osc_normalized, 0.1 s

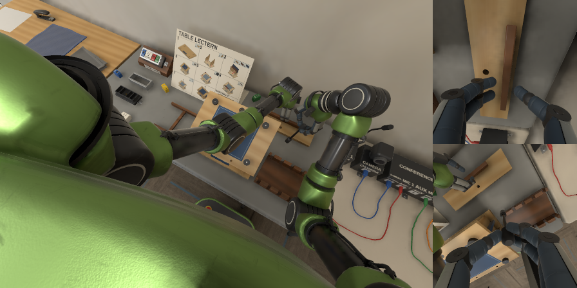R 524 -73 1026, 0 0 -100, -50 -87 0, 6, tips 0 -11 143, 12 10 145, -12 13 146. L 709 -25 809, -6 -22 -97, 100 -3 -5, 28, tips 0 23 145, 12 -22 146, -12 -22 147. Base. Camera 87 29 1602, 35 20 -91, 50 -87 0

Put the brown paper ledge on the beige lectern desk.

[0.000, 0.000, 0.000, 0.000, 0.000, 0.000, 1.00, 0.000, 0.000, 0.000, 0.000, 0.000, 0.000, 0.000, 0.000, 0.000, 0.002, 0.001, -0.029, 0.000, 0.000, 0.000, 0.56, 0.000, 0.000, 0.000, 0.000, 0.000, 0.000, 0.000, 0.000, 0.000, 0.000, 0.000, 0.000]
